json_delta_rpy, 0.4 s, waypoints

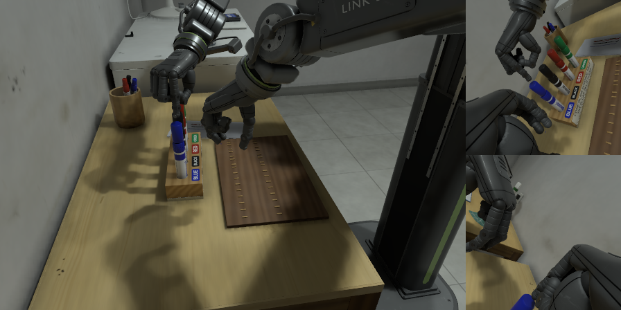R 571 106 927, 15 35 -92, 57 73 37, 0, tips 18 37 67, 15 39 104, 5 36 63, -8 34 56, -19 32 50. L 484 201 915, 0 1 -100, -77 64 1, 31, tips 12 -17 105, 20 -61 105, 6 -62 105, -8 -34 56, -18 -32 50. Base. Camera 555 682 1195, -13 -83 -54, -99 16 -1

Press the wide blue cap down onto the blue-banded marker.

{"right": {"position": {"x": 0.3, "y": 3.5, "z": -1.1}, "rotation": {"roll": 0.4, "pitch": -0.3, "yaw": -0.2}, "thumb": {"thumb_x": 0.0, "thumb_y": 0.1, "thumb_z": 0.0}, "index": {"index_x": -0.3, "index_y": 1.1, "index_z": 0.9}, "middle": {"middle_x": 0.0, "middle_y": 0.0, "middle_z": -0.1}, "ring": {"ring_x": 0.1, "ring_y": -0.2, "ring_z": 0.3}, "little": {"little_x": 0.2, "little_y": 0.0, "little_z": 0.3}}, "left": {"position": {"x": -33.0, "y": 30.7, "z": -11.6}, "rotation": {"roll": -0.5, "pitch": -0.2, "yaw": 25.0}, "thumb": {"thumb_x": 0.2, "thumb_y": -0.1, "thumb_z": 0.0}, "index": {"index_x": 0.0, "index_y": -0.8, "index_z": 0.7}, "middle": {"middle_x": 0.0, "middle_y": 0.5, "middle_z": 1.0}, "ring": {"ring_x": 0.0, "ring_y": -0.1, "ring_z": -0.4}, "little": {"little_x": -0.7, "little_y": -0.1, "little_z": -0.8}}, "base": {"forward": 0.6, "left": -0.4, "turn_left": 0.0}}
